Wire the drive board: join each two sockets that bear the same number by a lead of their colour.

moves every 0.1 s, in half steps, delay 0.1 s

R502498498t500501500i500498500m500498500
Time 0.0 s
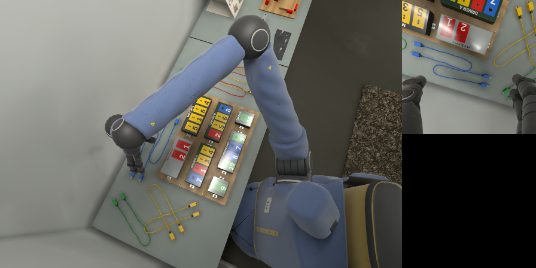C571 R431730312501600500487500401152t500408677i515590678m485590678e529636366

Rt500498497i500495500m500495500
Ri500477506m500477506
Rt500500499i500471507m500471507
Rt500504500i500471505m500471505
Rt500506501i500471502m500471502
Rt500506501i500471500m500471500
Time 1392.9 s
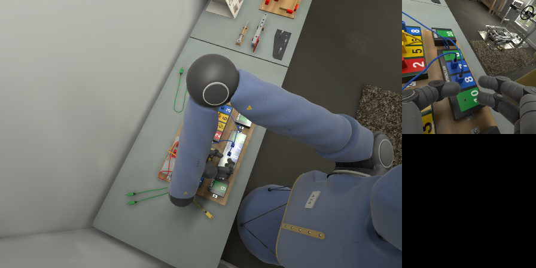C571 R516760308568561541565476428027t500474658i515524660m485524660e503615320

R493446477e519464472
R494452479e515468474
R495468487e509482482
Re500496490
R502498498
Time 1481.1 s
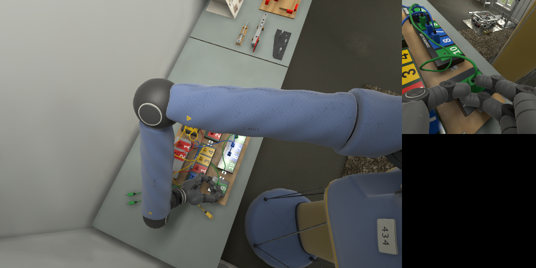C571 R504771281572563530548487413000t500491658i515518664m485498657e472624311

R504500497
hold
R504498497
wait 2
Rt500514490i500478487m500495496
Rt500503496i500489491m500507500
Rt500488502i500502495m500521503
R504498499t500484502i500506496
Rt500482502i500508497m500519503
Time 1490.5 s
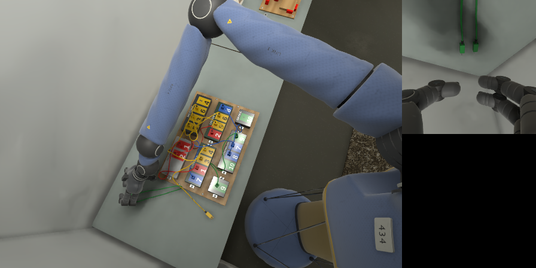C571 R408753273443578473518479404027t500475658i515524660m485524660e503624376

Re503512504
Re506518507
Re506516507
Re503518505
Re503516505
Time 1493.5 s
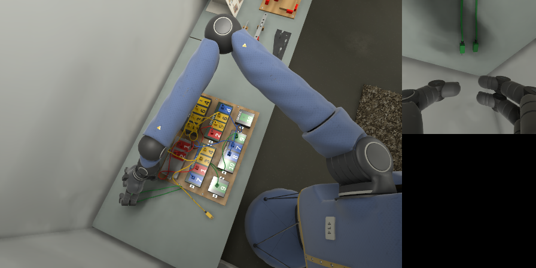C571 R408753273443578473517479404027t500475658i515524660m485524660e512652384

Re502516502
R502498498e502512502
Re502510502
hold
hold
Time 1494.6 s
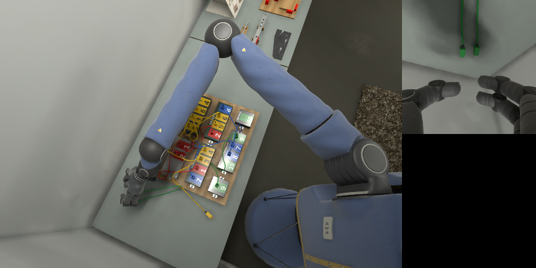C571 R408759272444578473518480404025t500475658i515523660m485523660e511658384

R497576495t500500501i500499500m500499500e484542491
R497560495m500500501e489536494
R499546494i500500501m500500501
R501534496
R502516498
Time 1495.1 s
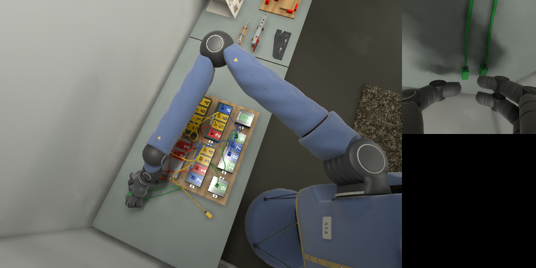C571 R406778271444578472519480404024t500476659i515522660m485522661e508667381

R502504498
hold
hold
R511502502
R520508506
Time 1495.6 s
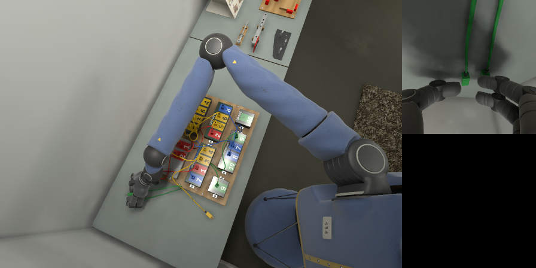C571 R406780271444578472519479404024t500476659i515523660m485522661e507669381

R518514507
R509516502
R498512498
R491506496
R489500496
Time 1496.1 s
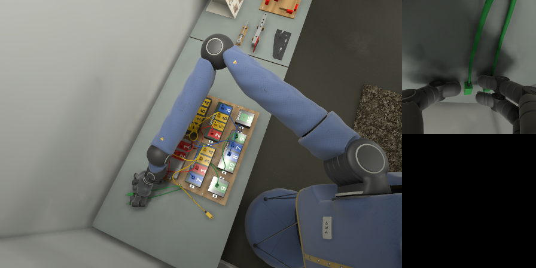C571 R408784272444578472519479404024t500476659i515523660m485522661e508671383

R491498496e490498490
R493498497
R493496497
R498500498
R500502498
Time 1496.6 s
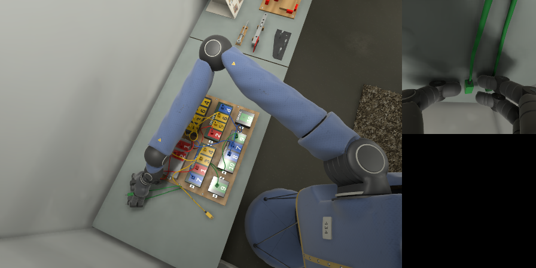C571 R406785272444578472519479404024t500476659i515523660m485522661e507671381

hold
Rm500500499
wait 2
R502498498t500505500i500495500m500495500
R502496498
hold
Rt500504500i500495500m500495500
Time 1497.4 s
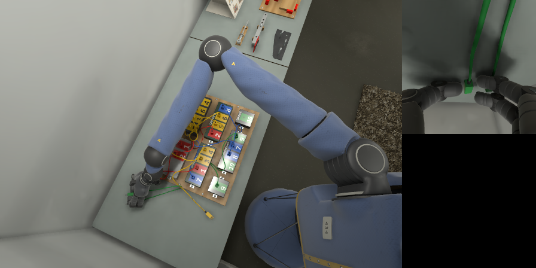C571 R406785271444578472519479404018t500479659i515520660m485519660e506671381

Ri500495500m500495500
Rt500503499m500495500
Rt500504499i500495500m500495500
Rt500504500i500495500m500495500
Rt500504500m500495500
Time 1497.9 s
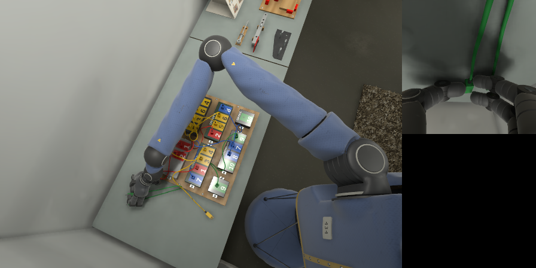C571 R406784271444578472519479404008t500484658i515515660m485513660e507671381

Rt500499500i500499500m500500499
Rt500502498i500497499m500499499
Rt500505496i500495497m500498498
Rt500507496i500494497m500496498
Rt500506496
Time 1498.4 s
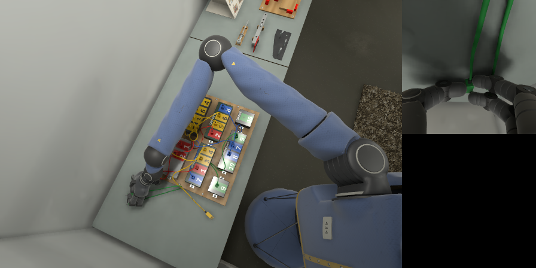C571 R406784271444578472519479404004t500485658i515515660m485509659e507671381

R500498498t500510494i500490495m500494497
R500494498t500516489i500485491m500491494
R502490498i500484491
R502486498t500514492i500483492m500495498
R502484498t500510495i500485493m500499501
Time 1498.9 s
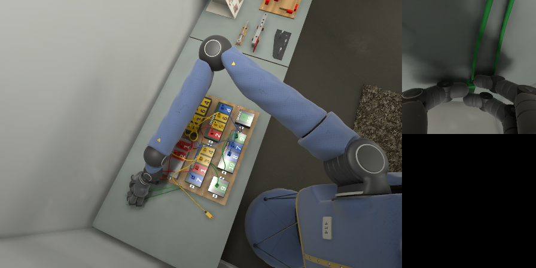C571 R405784272444578472519479404000t500488657i515517661m485501654e507670381

R502482498t500506497i500488495m500501502
R504476497t500507496i500487494
R504470497t500507496m500500501
R502466498
R502460500e504478501
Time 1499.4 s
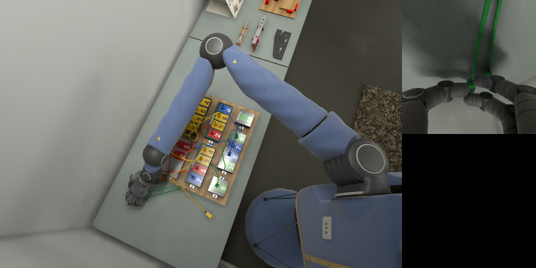C571 R406779271444578472519479404000t500488658i515517662m485502656e508668382

R502466498e502482500
R504480497
hold
hold
hold
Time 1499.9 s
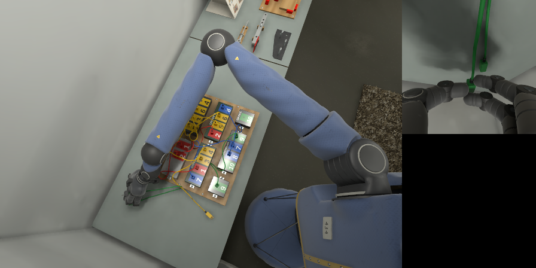C571 R406773272444578472519479404000t500488658i515516662m485502657e508665382

R522474496500498500500
R544452493500492500500
R560436494500482500500
R568434494502472500500t500510494i500485493m500498499e552478543
R569436496502464500500t500512493i500484492m500496498e556478544
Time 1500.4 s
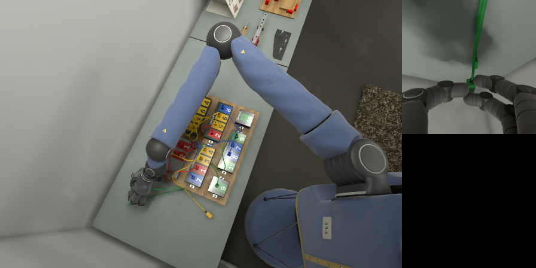C571 R415764271447578467527479406000t500488658i515516662m485502657e513662386

R567442497500462500500t500513492i500482491m500495497e558482543
R563448497500462498500t500515490i500480489m500494496
R561452498501462496500t500517489i500478488m500493496
R559458498506462489500t500517488m500492495
R553462497509464484500t500517488i500477487
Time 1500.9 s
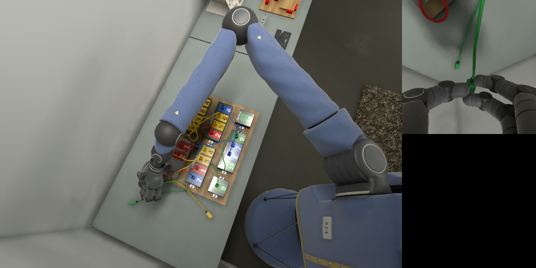C571 R431751271460579453556480419000t500489658i515517663m485500656e526657396

R548466496512466481500t500517488m500492495
R546470497514468481500e483456475
R547472499518470480500e477448468
R547476499520472480500e470450461
R547478499520472480500e466450456
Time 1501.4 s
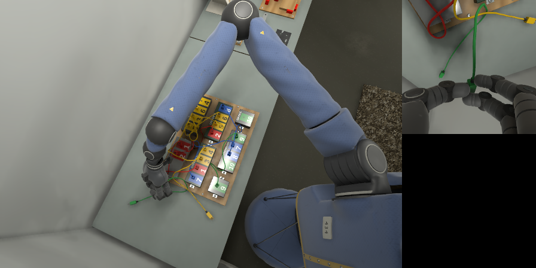C571 R444744271486589456573479435000t500490658i515517664m485500656e525647393

R545478499522472479500e463444448
R545482499525472481500e459444441
R545482499525474481500e458444435
R545482499527476482500
R547486501529476484500
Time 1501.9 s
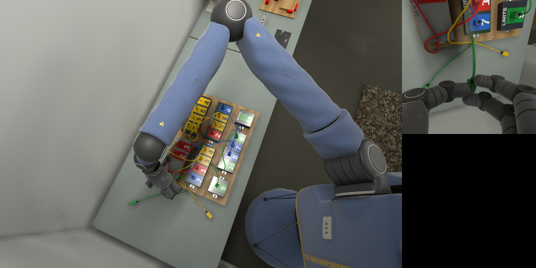C571 R456739273509596473583478449000t500490658i515517664m485500656e517633380

R547488501529476484500
R547490501530476486500
R547490501532478485500e461444410
R549492502534478487500e464430395
R551494502534480489500e472420385
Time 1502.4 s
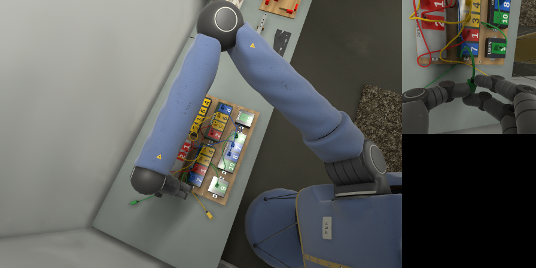C571 R468737275524597502590479461000t500490658i515517664m485500656e509619361

R551496502535480491500e479416376
R554498505535482491500e483422369
R553500508535484491500e481442375
R555500511537488492500e483454375
R558502513538490494500e485458366
